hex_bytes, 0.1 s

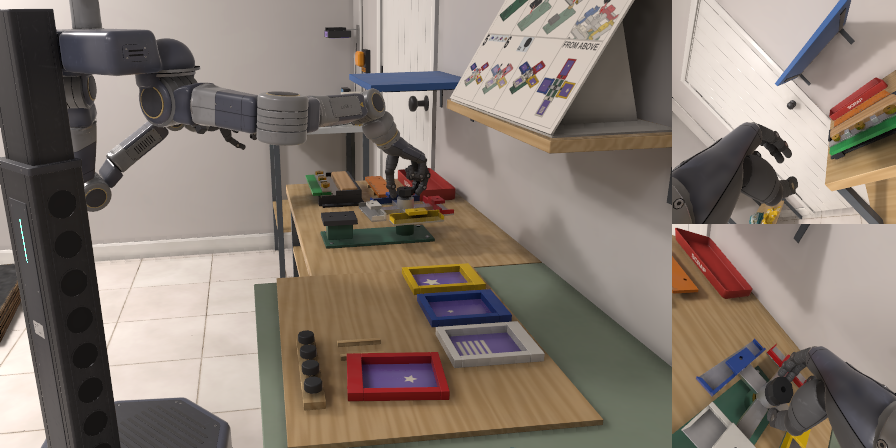R 156 402 1503, 0 100 -1, 89 0 45, 47, tips 15 16 124, 24 77 125, 6 78 126, -10 40 64, -22 39 56. L -274 356 1942, 50 77 39, -70 63 -35, 27, tips 15 -26 124, 24 -68 125, 6 -68 125, -10 -40 66, -22 -39 60. Base. Camera 517, -1 31 95, 100 2 0

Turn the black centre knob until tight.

7FF7FB8017FE8026318298008008008008008008008008008008008007FD804815800800800800800800B8B800800800800800800800800800800800800800800800800800800
